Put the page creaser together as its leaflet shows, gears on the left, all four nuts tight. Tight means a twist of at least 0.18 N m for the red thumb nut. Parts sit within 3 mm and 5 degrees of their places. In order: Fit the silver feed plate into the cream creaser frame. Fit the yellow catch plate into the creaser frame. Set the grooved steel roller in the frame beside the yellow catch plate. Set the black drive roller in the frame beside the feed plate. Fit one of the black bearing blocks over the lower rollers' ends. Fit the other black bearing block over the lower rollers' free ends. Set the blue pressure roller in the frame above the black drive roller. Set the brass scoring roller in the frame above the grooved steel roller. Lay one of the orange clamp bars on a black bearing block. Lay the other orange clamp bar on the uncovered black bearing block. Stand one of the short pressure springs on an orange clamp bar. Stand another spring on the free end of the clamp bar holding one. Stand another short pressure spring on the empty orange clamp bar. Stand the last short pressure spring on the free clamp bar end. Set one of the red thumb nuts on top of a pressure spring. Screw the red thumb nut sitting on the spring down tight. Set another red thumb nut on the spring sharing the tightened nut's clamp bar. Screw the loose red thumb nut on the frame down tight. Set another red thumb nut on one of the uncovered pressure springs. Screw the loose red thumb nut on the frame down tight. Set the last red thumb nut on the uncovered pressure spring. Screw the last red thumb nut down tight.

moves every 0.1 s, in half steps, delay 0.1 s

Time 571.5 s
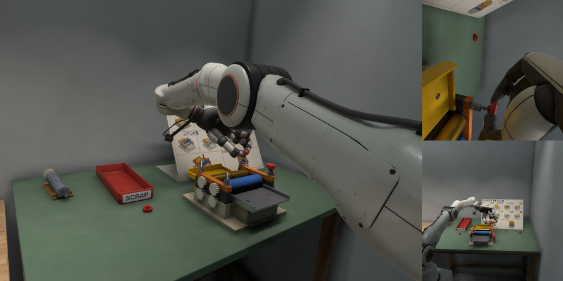C512 R535553452573554458553495585008t525545654i525585657m509564589r485561580l468559572e517505356

R502506497
R501508498
R501510498
R501508498
R501498498
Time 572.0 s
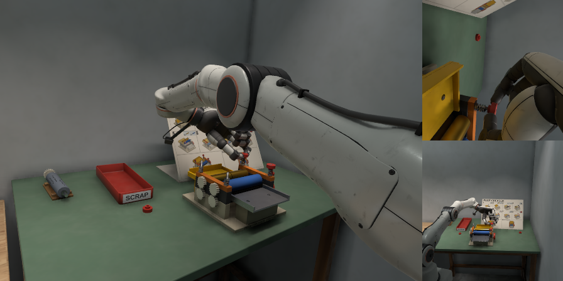C512 R535555452573554458553495585008t524545654i525585657m509564589r485561580l468559572e517505356

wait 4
Ri501494497
Rt500502499i500497499
Rt500499500i500501500
Rt500499500
Rt500498500i500502500
Rt500498500i500502500
Rt500495500i499505499m500500501r500500501l500500501
Rt500493500i499509499m500499507r500498506l500499502
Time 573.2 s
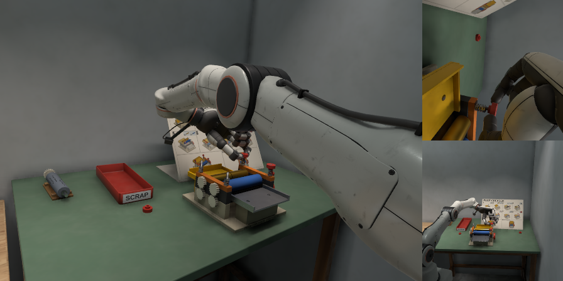C512 R535555452573554458553495585012t524542654i525588657m509564589r485561580l468559572e517505356

Rt500496501i499507500m500499508r500498505l501497507
Rm500500508r500498509l501498504
Rm500500508l501498507
Rm499499507r500499507l501499506
Rm499499506r500500503l501499506
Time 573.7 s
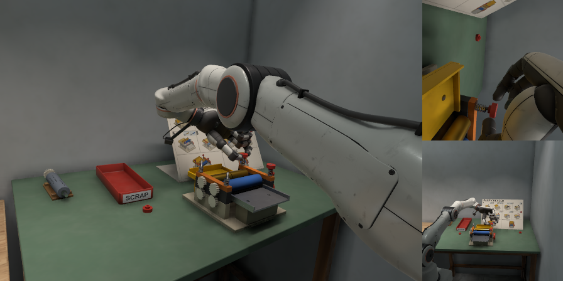C512 R535555452573554458553495585021t524537655i524596657m509563599r486558589l469556579e517505356

Rm500499503r500500502
Rr500500501
hold
R502492497
R502482497
R501470498
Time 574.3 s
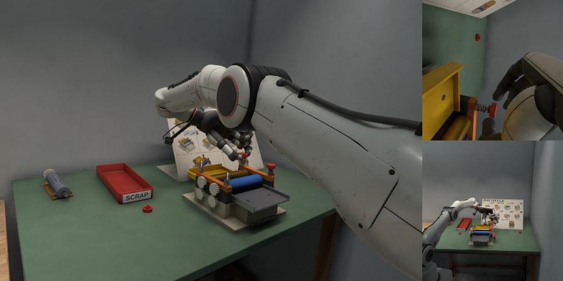C512 R535554452573554457553495585020t524537655i524596657m509562605r486558593l469555584e517505356

R501462498
R501458496500492503500
R502458494502484507500
R502466494507476511500
R502486494507472513500
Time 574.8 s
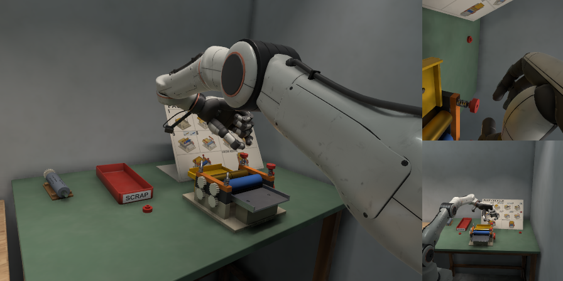C512 R535545452574556462548496588020t524537655i524596657m509562605r486558593l469555584e519495352

R502496491506470515500t499494500i499506500
R503498492505468516500t495489510i498511511
R503496492505466519500t497487517i498515520
R505498494505466519500t499487518
R505498494502468520500t502491511
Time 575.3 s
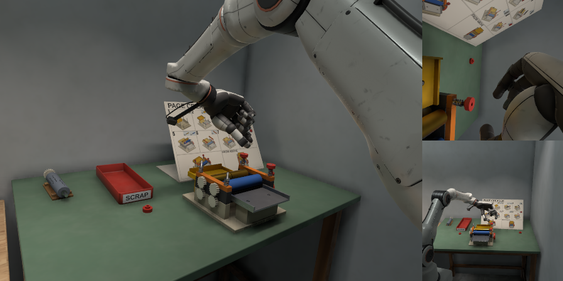C512 R535544452574565484524496597033t521529661i522605664m509562605r486558593l469555584e527469337

R505498494501468518500t501495504i500505502
R505496494501468518500t501498501
R506498492500468520500t502498501
R506498495498468519500t500498501
R506498495496466518500t499499500
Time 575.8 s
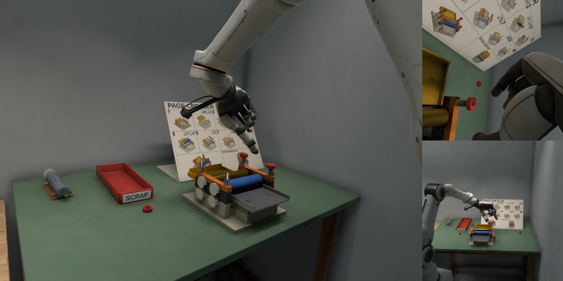C512 R536544452563577508491497600051t523517676i521617678m509562605r486558593l469555584e537456323

R506498495495466519500
R506498495495468519500
R507498498495470516500
R506500499493472515500
R506498499495476514500
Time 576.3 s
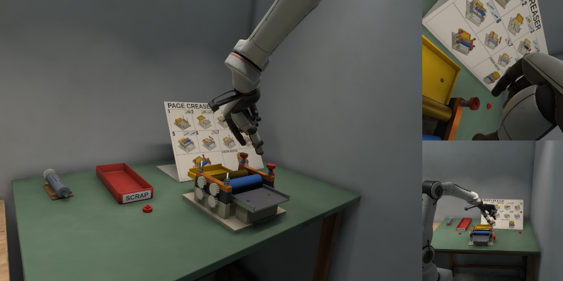C512 R536545451547586521461498592052t522516676i521617678m509562605r486558593l469555584e546451315

R506498499493478512500
R506498499494478511500
R506498499494478511500
R506498499493478512500
R504498501491476511500
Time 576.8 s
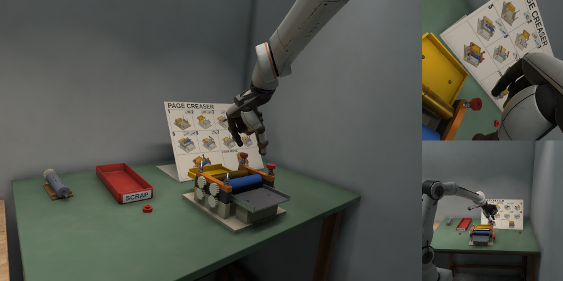C512 R536545451534591525443499582052t522516676i521617678m509562605r486558593l469555584e550450314

R504498501491474511500
R503498502490470513500
R504498501487468513500
R504498501486466512500
R505498504486466512500
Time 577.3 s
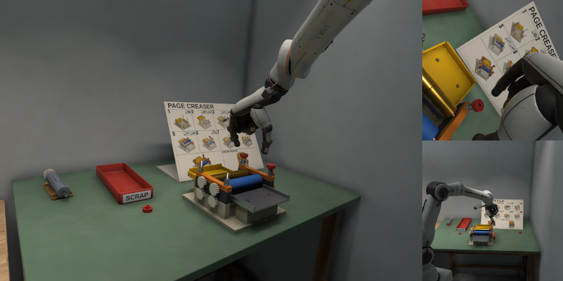C512 R537545452519595523424500564052t522516676i521617678m509562605r486558593l469555584e554453320

R505498504485468509500
R503500502485468509500
R503500502484468508500
R506500502482468506500
R503500502484468505500
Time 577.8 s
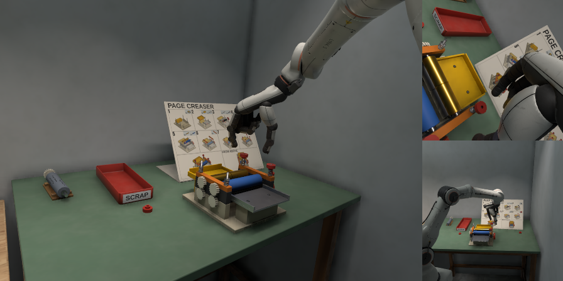C512 R537545452506599514407500538052t522516676i521617678m509562605r486558593l469555584e558462334

R503504502484468505500
R502510501483470502500
R502520501486476502500
R500532500492486501500
R500534497
